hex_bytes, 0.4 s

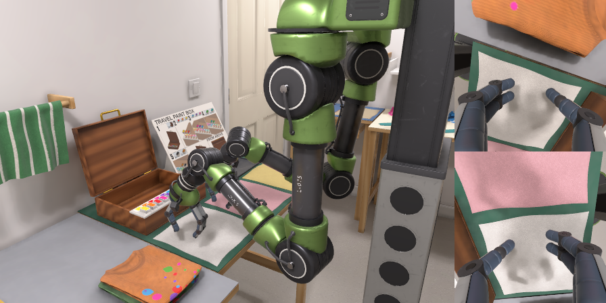R -29 569 1078, 0 100 0, 81 0 -58, 50, tips 0 -34 145, 12 33 147, -12 33 147. L -132 571 904, 0 100 0, -94 0 34, 50, tips 0 34 145, 12 -33 146, -12 -33 146. Base. Camera 640, -1 34 94, 100 2 0

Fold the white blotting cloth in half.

80884F9558008008009AC8008008008008008008008008007B17FC94C80080B874999800800800800800800800800800800800800
